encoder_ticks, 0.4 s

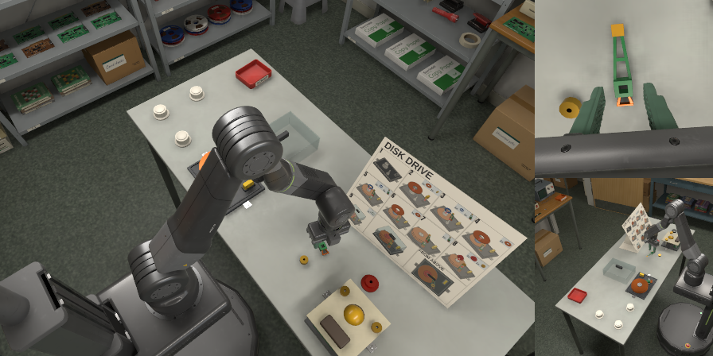R joints 12 42 97 0 42 -83, 489 -156 39, 0 0 -100, 95 -32 0, 42. Torso joints 492. Base. Camera 81 -389 1100, 33 41 -85, 79 -62 1
2183,2525,3146,2049,2522,1101,42,492,0,0,2048

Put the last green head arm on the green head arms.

2184,2541,3152,2049,2501,1100,42,492,0,0,2048
